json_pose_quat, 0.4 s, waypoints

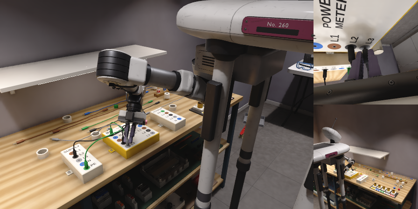R 473 203 71, -35 56 -75, -85 -52 1, 11. Base. Camera -164 662 611, 64 -63 -43, -70 -71 0
{"arm": {"position": [0.473, 0.203, 0.071], "rotation": [0.169, -0.817, 0.458, 0.307], "gripper": 0.011}, "base": [0.000, 0.000, 0.000]}

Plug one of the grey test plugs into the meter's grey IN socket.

{"arm": {"position": [0.474, 0.202, 0.057], "rotation": [0.166, -0.819, 0.459, 0.302], "gripper": 0.000}}
